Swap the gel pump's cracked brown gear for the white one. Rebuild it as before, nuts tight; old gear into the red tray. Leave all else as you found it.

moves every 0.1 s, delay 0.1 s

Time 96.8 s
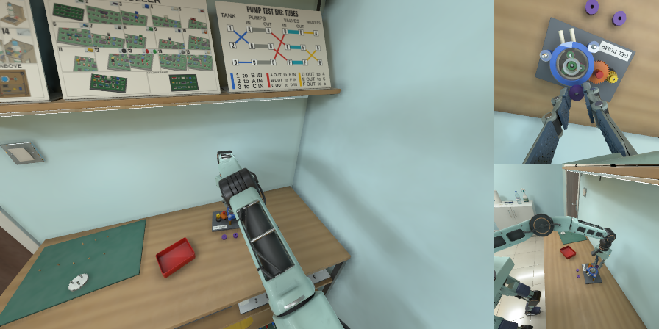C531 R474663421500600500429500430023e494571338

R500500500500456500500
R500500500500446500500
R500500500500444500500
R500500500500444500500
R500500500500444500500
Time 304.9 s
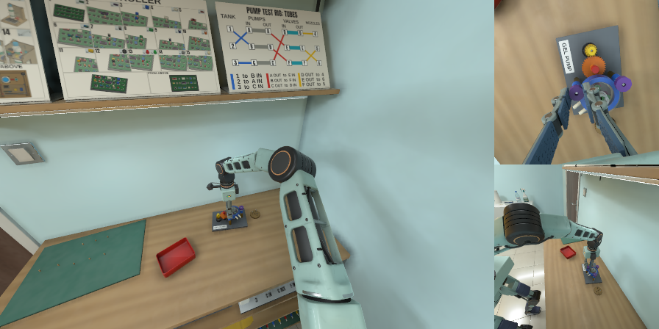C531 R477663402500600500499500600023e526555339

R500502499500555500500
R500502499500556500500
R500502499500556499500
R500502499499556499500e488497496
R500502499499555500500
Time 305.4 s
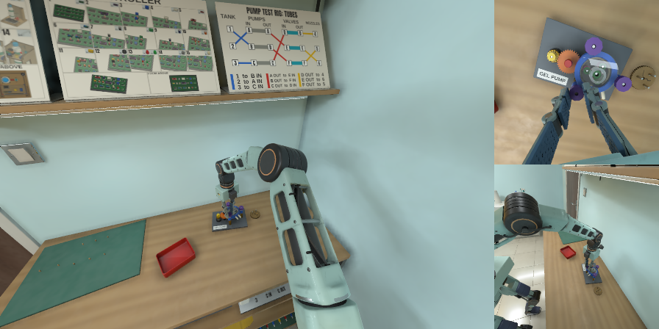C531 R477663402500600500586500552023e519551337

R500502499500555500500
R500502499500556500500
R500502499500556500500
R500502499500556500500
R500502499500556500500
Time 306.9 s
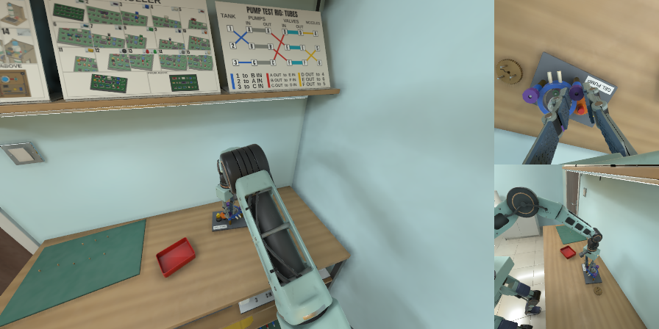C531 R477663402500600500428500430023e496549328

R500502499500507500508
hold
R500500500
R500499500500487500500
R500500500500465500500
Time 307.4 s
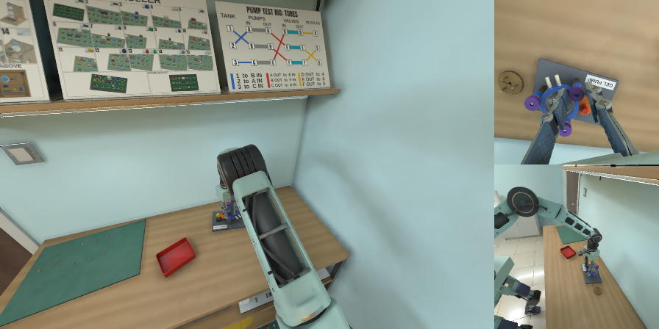C531 R477663402500600500429500430031e496549328

R500500500500450500500e516499507
R501500500500445500500
R500499501500444500500
R500499500500445500500
R500500500500445500500
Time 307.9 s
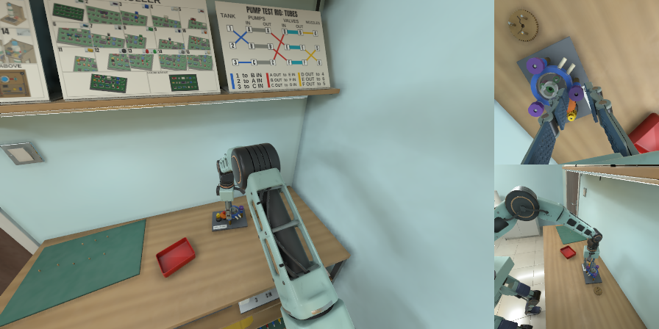C531 R477663402500600500520500402031e504548331

R500500500500444500500
R500500500499444500500
R500500500499445500500
R500500500500444500500e517503507
R500500500500445500500
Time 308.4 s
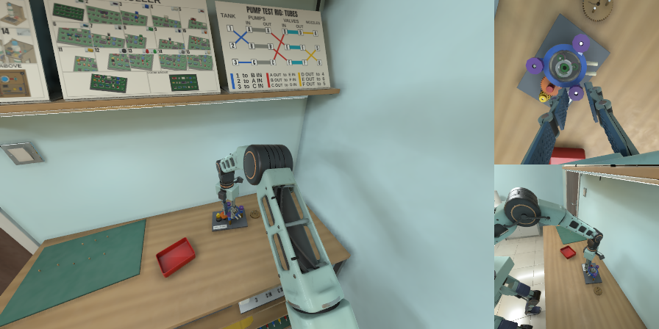C531 R477663402500600500595500469031e512549334

R500500500500445500500
R500500500500445501500
R500500500500444501500
R500500500500444500500
R500501500500445500500
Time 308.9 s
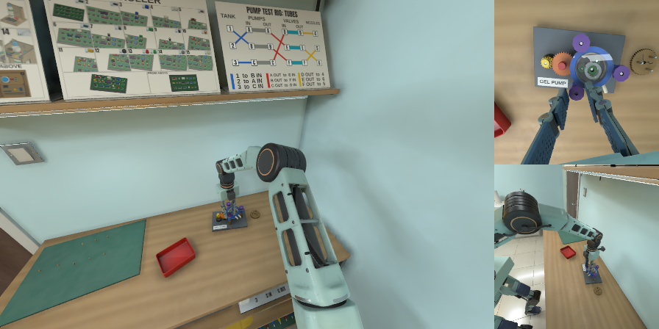C531 R477663402500600500575500566031e520552337

R500500500500445500500
R500500500500445500500
R500500500500445500500e514510507
R500500500500444500500
R500500500500444500500
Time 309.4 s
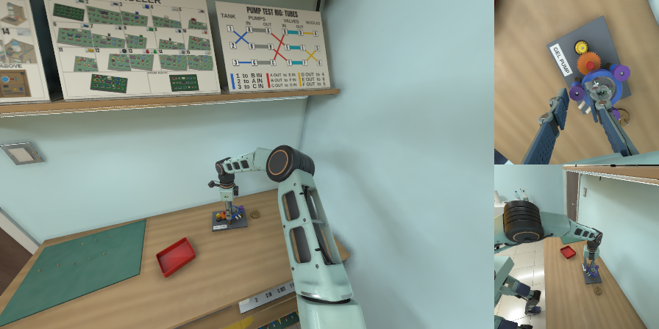C531 R477662402500600500481500598031e527556340

R500500500500445500500
R500500500500445500500
R500501500500446500500
R500500500500450500500
R500500500500459500500e509509504
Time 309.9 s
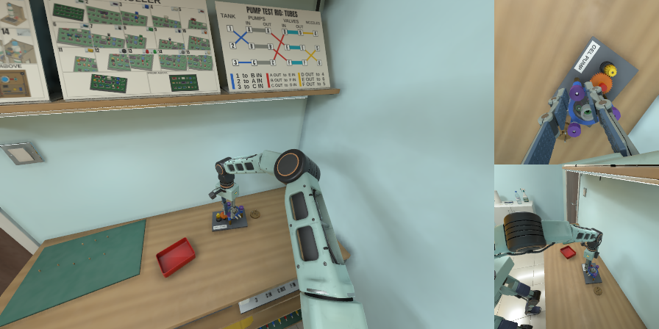C531 R477663402500600500407500537031e532560342

R501500501500470500500
R500501500500482500500
R500500500500493500500
hold
hold
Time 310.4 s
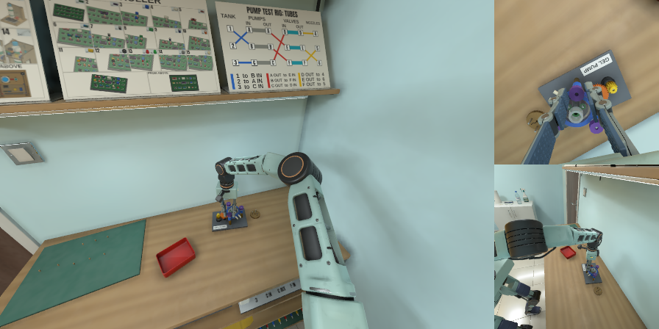C531 R477663402500600500400500507031e534562343

hold
R500500500500500500469
hold
hold
hold
hold
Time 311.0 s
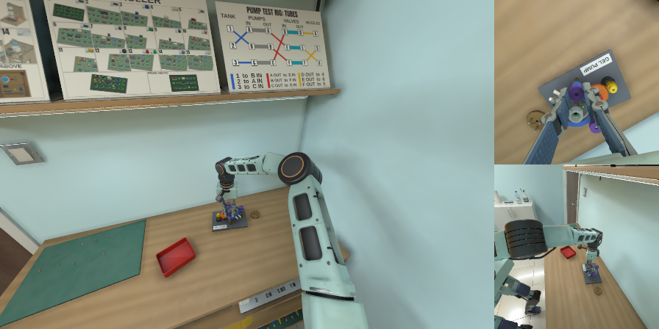C531 R477663402500600500400500507023e534562343

hold
R500500500500513500500
R500501500500535500500
R500501500500550500500
R500501500500555500500
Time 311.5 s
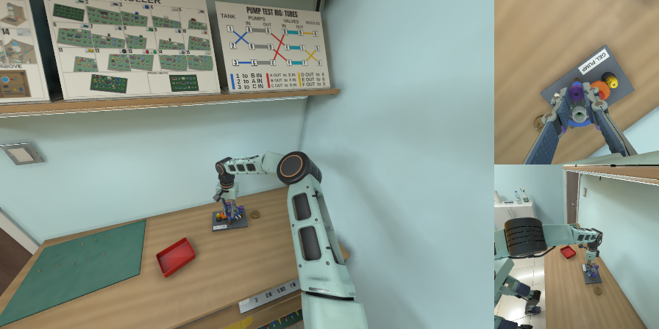C531 R477663402500600500409500540023e532560342

R500501500500555499500e491493496
R500501500500555499500
R500502500500555500500
R500502500500556500500
R500502500500556500500
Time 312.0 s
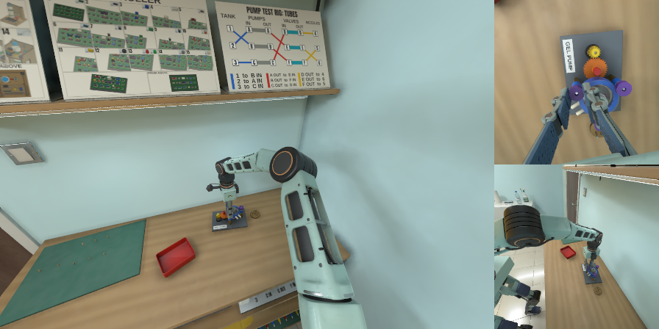C531 R477663402500600500488500599023e526555340

R500502499499556500500
R500502499499556499500
R500502499499555499500
R500502499500556500500e489495496
R500502499500556500500
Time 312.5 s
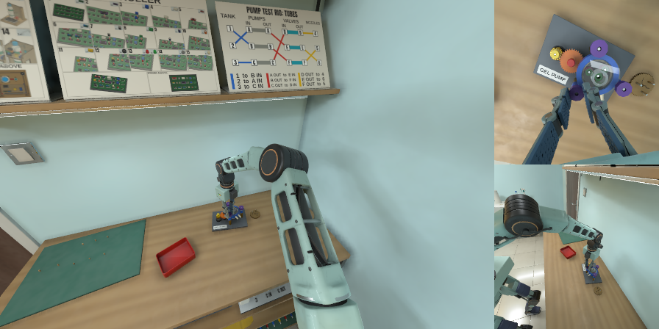C531 R477663402500600500580500561023e519551337

R500502499500556500500
R500502499499555500500
R500502499499556500500
R500502499500556500500
R500502499500555499500
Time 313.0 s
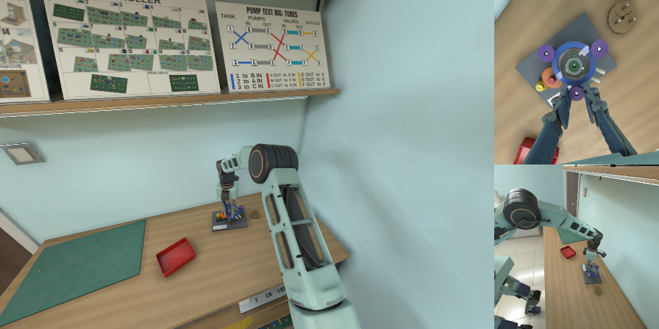C531 R477663402500600500592500462023e511549334

R500502499500556499500
R500502499500556500500e487499496
R500502499500556500500
R500502499500555500500
R500502499499555499500
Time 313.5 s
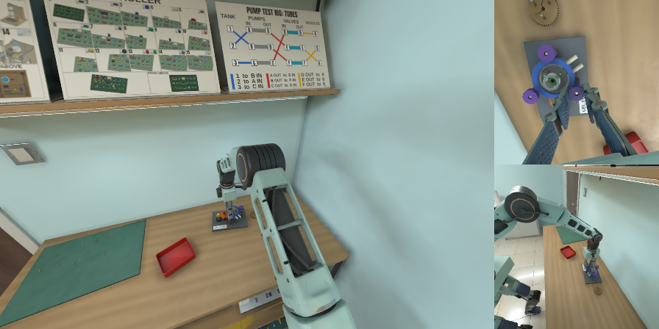C531 R477663402500600500514500401023e503548331

R500502499499554499500
R500501499500550500500
R500501499500542500500
R500501499500530500500
R500501499500518500510
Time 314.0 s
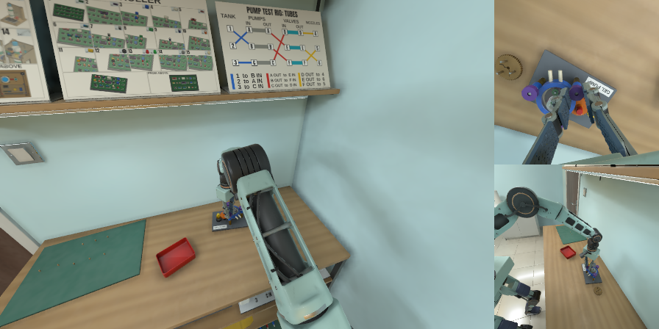C531 R477663402500600500432500427023e497549328

R500501500500508500508
hold
hold
R500500500500487500500
R500500500500465500500e512499505
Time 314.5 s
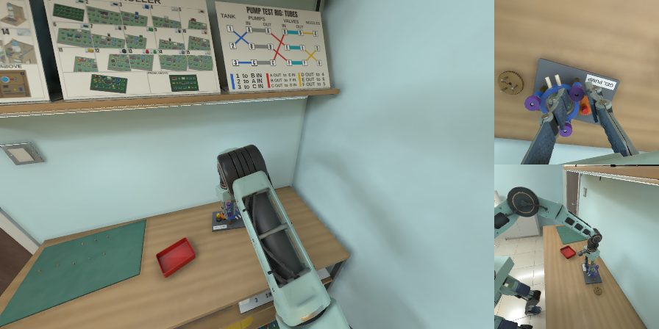C531 R477663402500600500425500434031e496549328

R500500500500449500500
R500499500500445500500
R500499500500445500500
R500500500500445500500
R500500500500444500500
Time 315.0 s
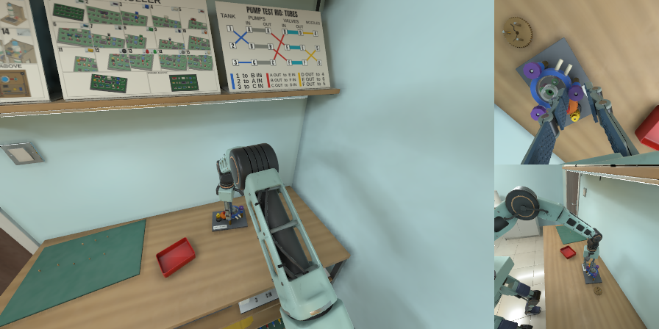C531 R477663402500600500510500400031e504548331

R500500500500445500500
R500500500499444500500
R501500500499444500500e518504508
R500500500500444500500
R500500500500445500500
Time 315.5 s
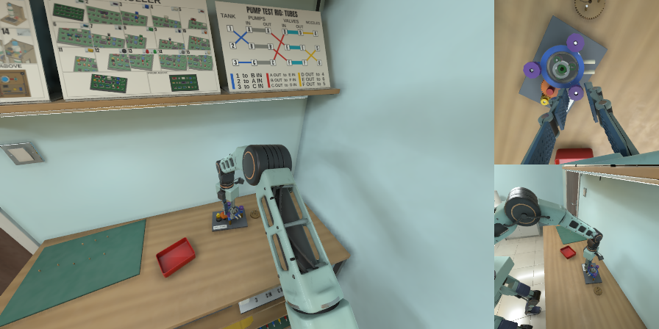C531 R477663402500600500591500459031e513549334

R500500500500445500500
R500500501500445501500
R500500500499444501500
R500500500500445500500
R500500500500445500500
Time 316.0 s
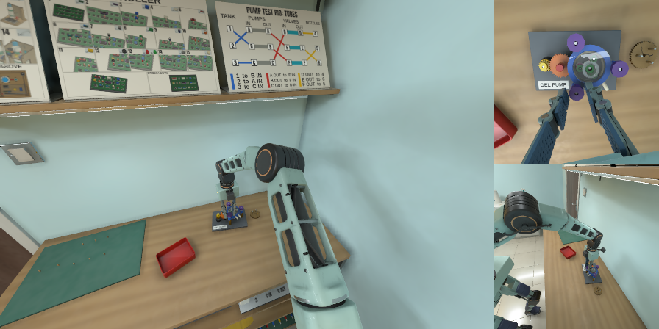C531 R477663402500600500582500558031e520552337

R500500500500444500500e515508506
R500501500500445500500
R500501500500445500500
R500500500500444500500
R500500500500444500500
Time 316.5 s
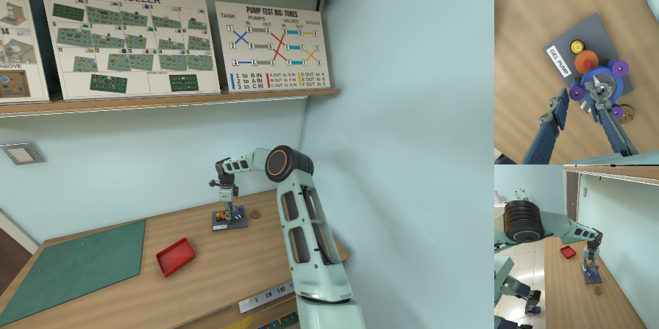C531 R477663402500600500492500600031e527556340

R500500500500444500500
R500500500500444500500e513511505
R500500500500447500500
R500500500500451500500
R499500500500459500500
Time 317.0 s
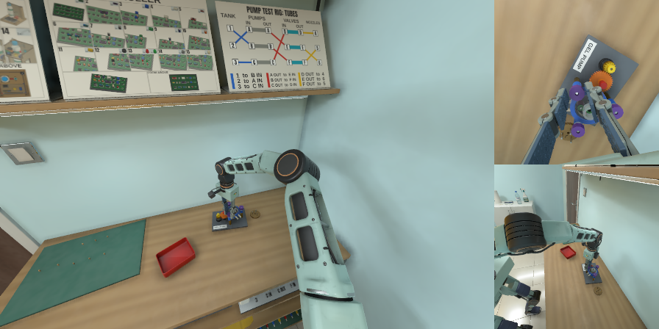C531 R477663402500600500411500545031e532560342

R500500500499470500500
R501500500499482500500
R500500500500492501500
hold
hold
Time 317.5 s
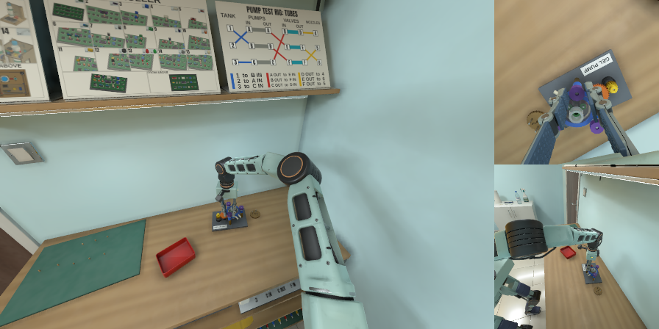C531 R477663402500600500400500507031e534562343

R500500500500501500469
hold
hold
hold
hold
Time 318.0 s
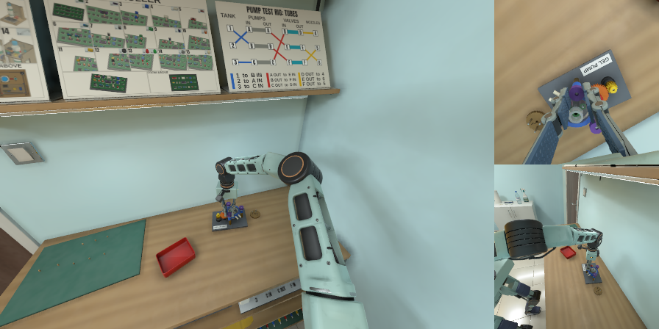C531 R477663402500600500400500508023e534562343

hold
R500500500500504499500
R500500500500523499500
R500501500500544500500
R500501500500554499500e492493497
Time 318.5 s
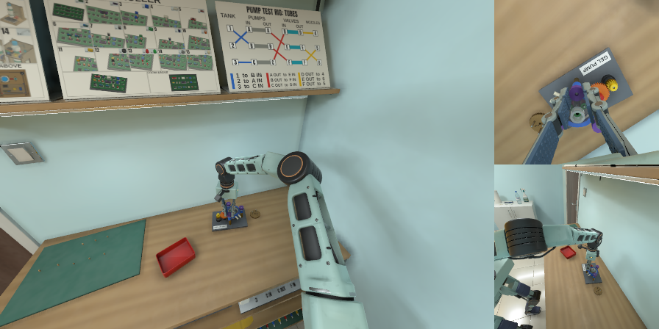C531 R477663402500600500405500531023e532560342

R500501500500555499500
R500501500500555500500
R501501500500556500500
R501502500500556500500
R501502500499556499500
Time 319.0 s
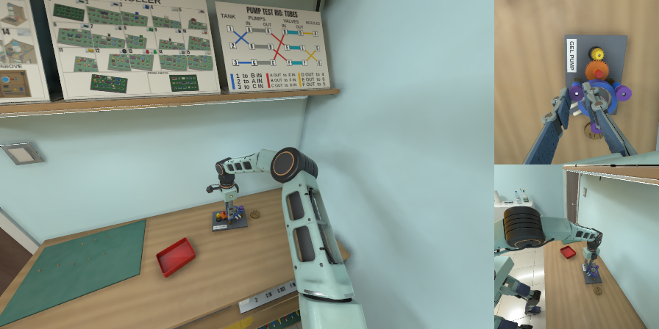C531 R477663402499600500478499597023e527556340

R501502500499556499500
R501502499500556499500e489494496
R501502499500555500500
R501502499500556500500
R501502499499556499500
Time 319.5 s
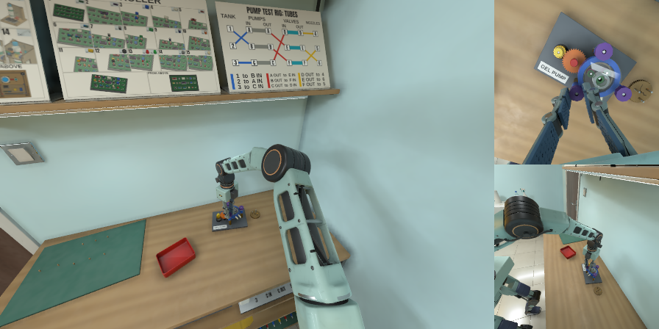C531 R477663402499600501573500569023e520552337

R500502499499556499500
R500502499500555500500
R500502499500556500500
R500502499500555500500
R500502499500556500500
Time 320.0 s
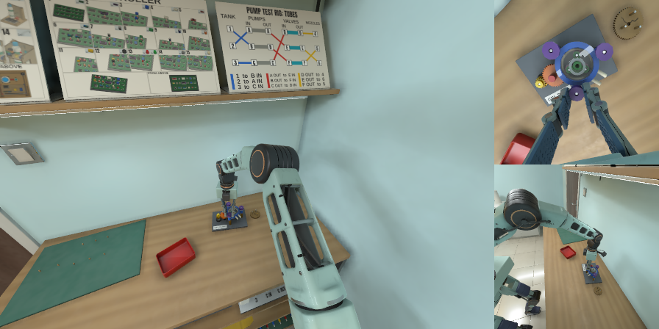C531 R477663402500600500596500471023e512549334

R500502499500556500500e488499496
R500501499499556500500
R500501499499555500500
R500501499500555499500
R500501499500555499500
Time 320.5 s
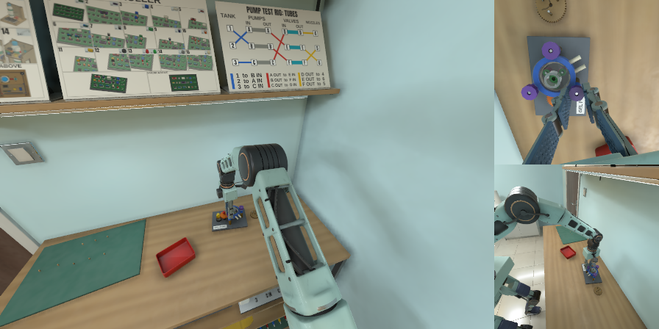C531 R477663402499600500524500403023e504548331

R500501499500555499500
R500501499500552500500
R500501500500547500500
R500501500499535500500
R500501500499524500510
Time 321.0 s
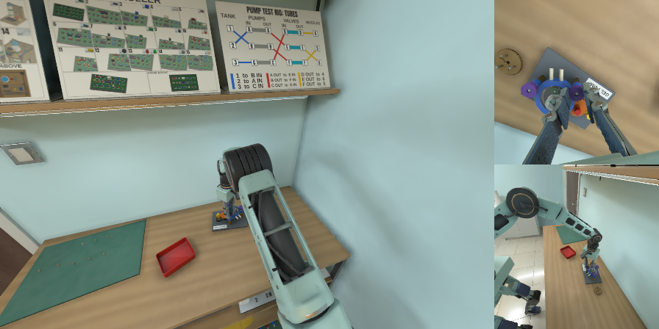C531 R477663402500600500435500424023e497549328

R500501500500512500508
R500501500500504500500
hold
R500500500500496500500
R500500500500479500500
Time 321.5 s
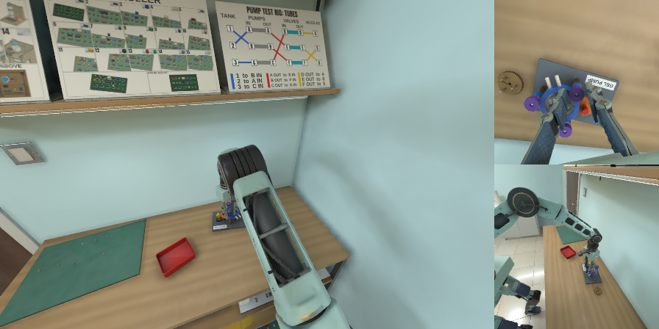C531 R477663402500600500424500435031e496549328

R500499500500460500500e513498505
R500499500500451500500
R500500500500449500500
R500500500500449500500
R500500501500449500500
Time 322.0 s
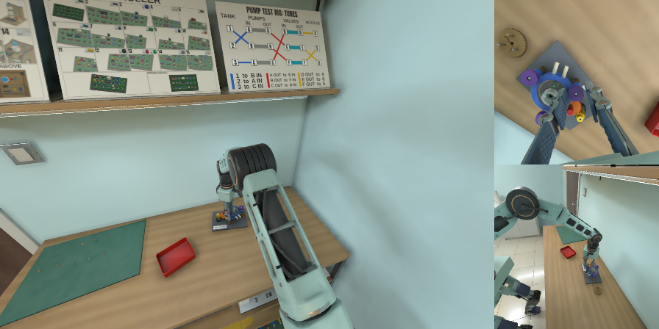C531 R477663402500600500492500400031e503548331

R500499500500449500500
R500500500500450500500
R500500500500450500500
R500500500499449500500e517503507
R500500500499449500500
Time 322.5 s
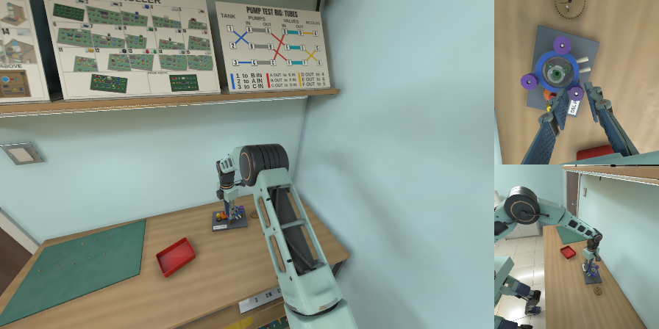C531 R477663402500600500577500436031e510549333

R501500500500449500500
R500500500500450500500
R499500500500449501500
R500500500500449500500
R501500500500449500500
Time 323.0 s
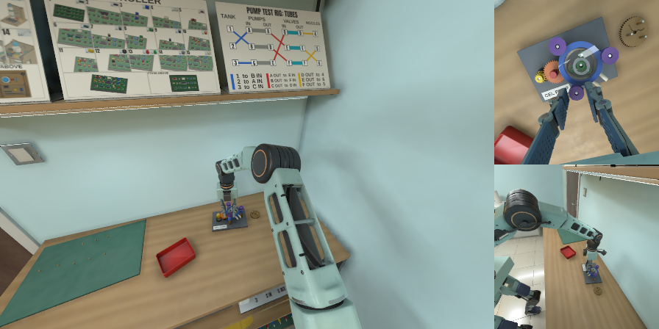C531 R477663402500600500597500525031e517551336

R500500500499449500500
R500501500499450500500
R500500500500452500500e514507505
R500500500500454500500
R500500500500464500500
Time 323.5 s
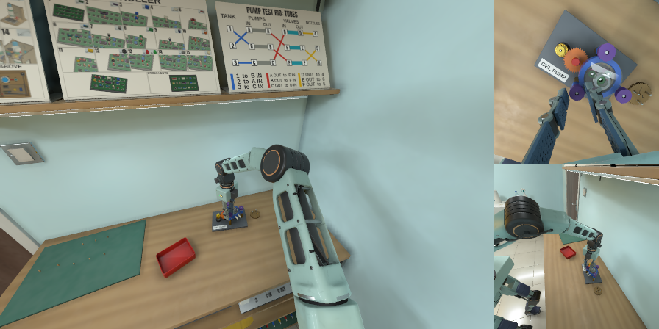C531 R477663402500600500538500593031e524554339

R499500500500476500500
R500500500500488500500
hold
hold
hold
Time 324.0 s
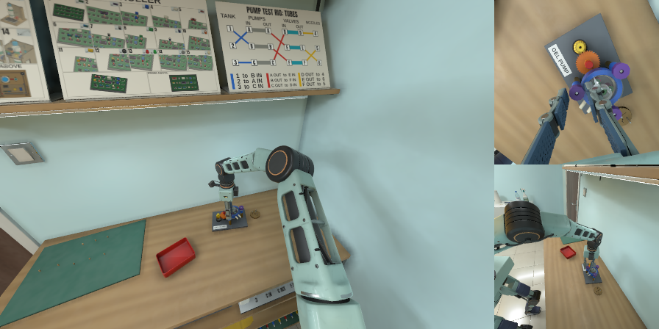C531 R477663402500600500507500600031e525555339

R500500500500500500469
hold
hold
hold
hold
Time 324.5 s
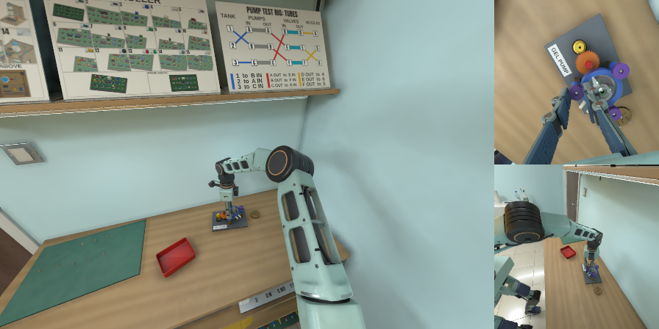C531 R477663402500600500507500600023e525555339

hold
R500500500500511500500
R500501500500531500500
R500501500500545500500
R500501500500549500500
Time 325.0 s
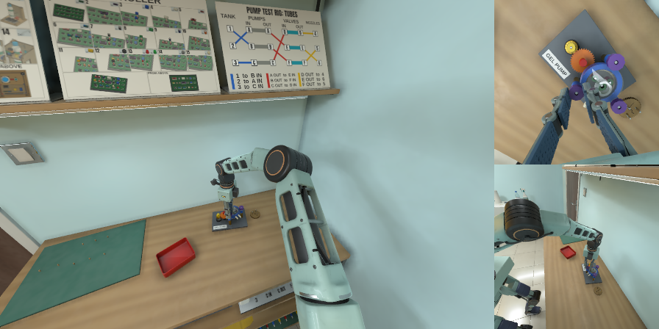C531 R477663402500600500545500589023e522554338

R500501500500549500500
R500502500500550500500
R500502500500550500500e491496496
R500502500500550500500
R500502500500549500500
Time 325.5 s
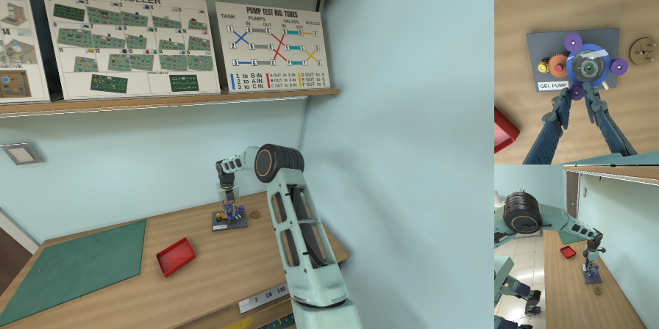C531 R477663402500600500598500518023e516551336

R500502500500550500500
R500502500500550500500
R500502500500550499500
R500502500500549499500
R501502500500549499500
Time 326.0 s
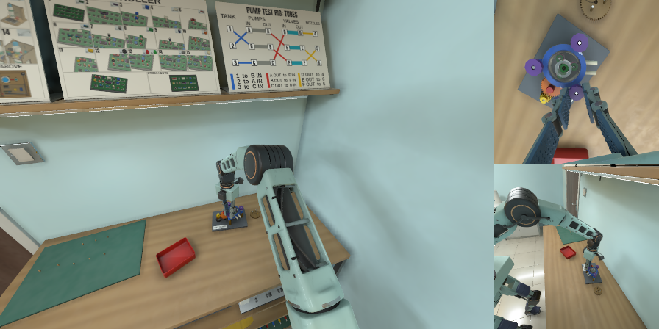C531 R477663402500600500573500432023e509549333

R501502500500549499500e489499496
R501502500500549499500
R501502500500547500500
R501502500500544500500
R501501499500538499500
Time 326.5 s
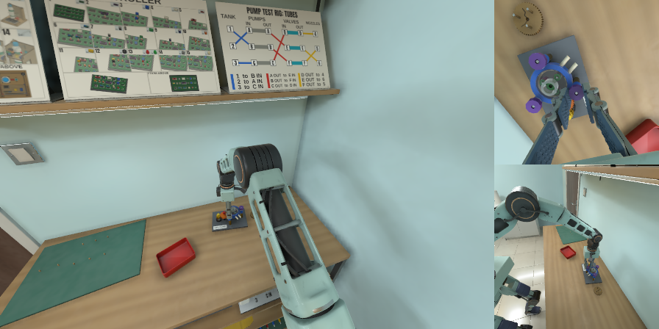C531 R477663402499600500494500400023e503549331

R501501499500531499500
R501501499500526499500
R501501499500520500500
R501501499499515500500
R501501499499511500500
